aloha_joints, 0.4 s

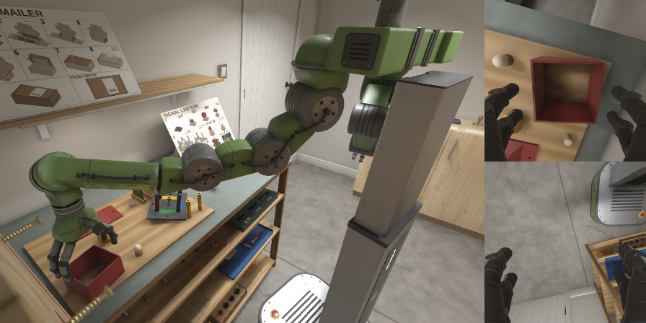R joints 73 -59 94 76 123 144 -40, 164 -462 90, 0 0 -100, 0 100 0, 126, tips 18 -74 147, 18 74 147, -18 74 147, -18 -74 147. L joints 66 46 24 32 135 128 5, 319 745 102, 0 0 -100, -45 89 0, 114, tips 19 65 146, 18 -65 147, -18 -65 147, -18 65 147. Torso joints 742. Base. Camera -272 745 635, 66 -58 -48, -65 -76 3
[1.160, 0.795, 0.427, 0.557, 2.350, 2.226, 0.081, 0.91, 0.019, 0.065, 0.146, 0.018, -0.065, 0.147, -0.018, -0.065, 0.147, -0.018, 0.065, 0.147, 1.266, -1.038, 1.645, 1.331, 2.139, 2.520, -0.697, 1.00, 0.018, -0.074, 0.147, 0.018, 0.074, 0.147, -0.018, 0.074, 0.147, -0.018, -0.074, 0.147, 0.742, 0.000, 0.000, 0.000]

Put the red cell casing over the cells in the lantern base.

[1.164, 0.793, 0.350, 0.575, 2.411, 2.120, 0.132, 0.91, 0.019, 0.065, 0.146, 0.018, -0.065, 0.146, -0.018, -0.065, 0.146, -0.018, 0.065, 0.146, 1.266, -1.038, 1.645, 1.331, 2.139, 2.520, -0.697, 1.00, 0.018, -0.074, 0.147, 0.018, 0.074, 0.147, -0.018, 0.074, 0.147, -0.018, -0.074, 0.147, 0.742, 0.000, 0.000, 0.000]
